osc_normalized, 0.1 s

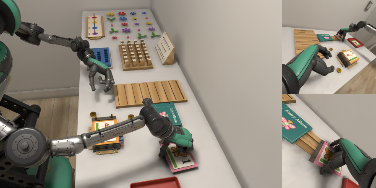R 701 -245 14, 0 0 -100, 99 17 0, 68, tips 15 -10 124, 15 103 125, 6 43 74, -10 40 66, -22 39 59. L 438 48 81, -12 -81 -57, -99 14 1, 33, tips 15 -23 124, 24 -71 126, 7 -71 125, -10 -41 66, -22 -39 60. Base. Camera 502 -804 719, 10 78 -62, 99 -11 2

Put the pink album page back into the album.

[0.001, 0.001, 0.003, 0.000, 0.000, 0.000, -0.33, 0.000, 0.013, 0.005, 0.000, -0.018, 0.006, 0.000, 0.000, 0.000, 0.000, 0.000, 0.000, 0.000, 0.000, 0.000, 0.000, 0.000, 0.000, 0.000, 0.000, 0.000, 0.30, 0.000, 0.000, 0.000, 0.000, 0.000, 0.000, 0.000, 0.000, 0.000, 0.000, 0.000, 0.000, 0.000, 0.000, 0.000, 0.000, 0.000, 0.000]
